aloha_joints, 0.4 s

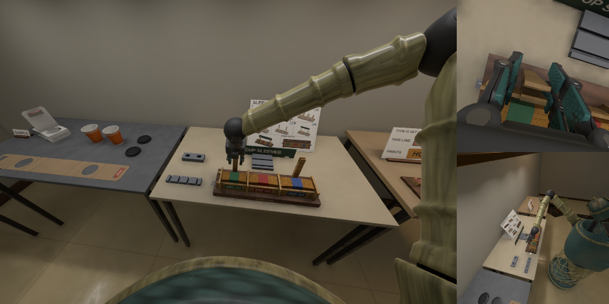R joints 127 19 51 118 89 54 -84, 669 22 932, 34 -1 -94, -3 -100 0, 40. Torso joints 587. Base. Camera 134 7 1444, 75 7 -66, 9 -100 0
[2.215, 0.327, 0.887, 2.068, 1.557, 0.938, -1.469, 0.36, 0.587, 0.000, 0.000, 0.000]

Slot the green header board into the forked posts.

[2.275, 0.354, 0.930, 2.057, 1.657, 0.983, -1.549, 0.36, 0.587, 0.000, 0.000, 0.000]
